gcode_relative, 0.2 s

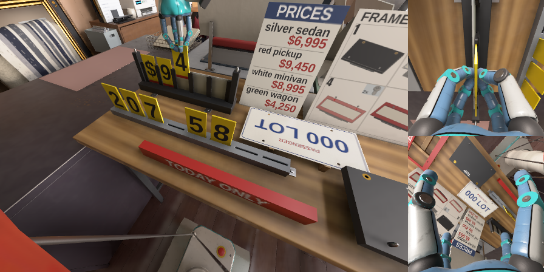R 329 -300 496, 0 0 -100, 0 100 0, 126, tips 0 -73 123, 72 0 123, 0 72 123, -72 0 123. L 553 295 178, 1 0 -100, -70 -71 -1, 3, tips 0 8 123, 8 0 123, 0 -8 122, -8 0 122. Base. Head 24 50. Camera 146 31 323, 59 26 -77, 41 -91 0

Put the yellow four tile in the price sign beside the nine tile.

T2 G91 G1 X0.2 Y0.7 Z-21.8 A0.0 B0.0 C0.0 S0.0
T2 M100 (middle) 0.0 0.0 1.0
